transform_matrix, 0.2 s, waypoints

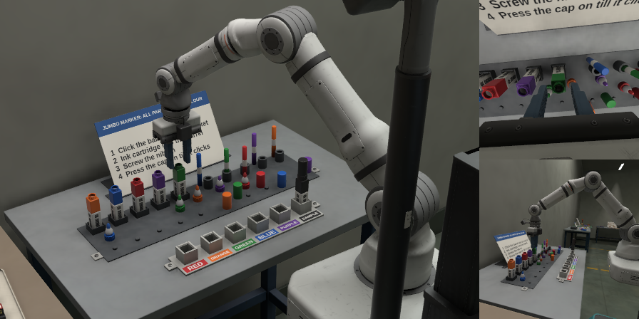R 644 191 110, 0 0 -100, 7 -100 0, 37. Base. Camera -820 907 1036, 74 -45 -49, -52 -85 -1
matrix: 0.998 0.066 0.003 0.644 0.066 -0.998 0.000 0.191 0.003 0.000 -1.000 0.110; gripper: 0.037
base: 0.000 0.000 0.000

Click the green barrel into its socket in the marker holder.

matrix: 0.998 0.066 0.003 0.644 0.066 -0.998 0.001 0.191 0.003 0.000 -1.000 0.086
